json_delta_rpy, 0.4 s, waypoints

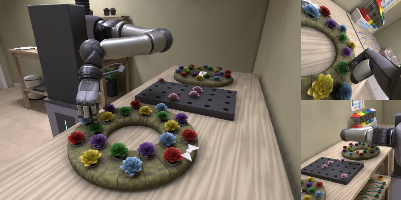R -364 -376 927, -2 -1 -100, -90 -44 2, 0, tips 18 37 68, 15 36 103, 5 36 63, -8 33 55. Base. Camera -698 -695 1177, 84 38 -39, 41 -91 1

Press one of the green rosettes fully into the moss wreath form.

{"arm": {"position": {"x": 5.0, "y": 13.2, "z": 10.0}, "rotation": {"roll": 0.3, "pitch": -1.0, "yaw": 0.0}, "thumb": {"thumb_x": 0.7, "thumb_y": 0.3, "thumb_z": 0.4}, "index": {"index_x": -1.0, "index_y": 7.0, "index_z": 2.0}, "middle": {"middle_x": 0.0, "middle_y": -0.3, "middle_z": 0.2}, "ring": {"ring_x": -0.2, "ring_y": 0.2, "ring_z": 0.3}}, "base": {"forward": -0.2, "left": 0.1, "turn_left": 0.0}}
